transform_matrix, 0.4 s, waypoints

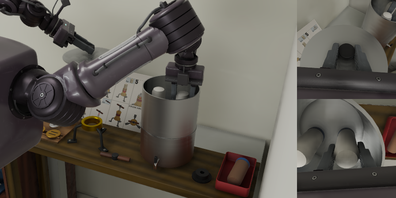R 501 -344 201, 0 0 -100, 27 -96 0, 42. L 489 -3 311, 49 -67 -56, -80 -60 0, 29. Base. Camera -478 -738 751, 79 41 -46, 48 -88 4
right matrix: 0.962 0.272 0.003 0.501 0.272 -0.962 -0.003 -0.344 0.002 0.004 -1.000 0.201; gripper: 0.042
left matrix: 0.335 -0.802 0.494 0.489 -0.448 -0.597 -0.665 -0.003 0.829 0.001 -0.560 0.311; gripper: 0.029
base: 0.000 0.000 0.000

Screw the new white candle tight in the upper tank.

right matrix: 0.972 0.236 0.002 0.502 0.236 -0.972 -0.002 -0.343 0.002 0.003 -1.000 0.202; gripper: 0.057
left matrix: 0.334 -0.802 0.495 0.489 -0.447 -0.597 -0.666 -0.003 0.830 0.002 -0.558 0.311; gripper: 0.001
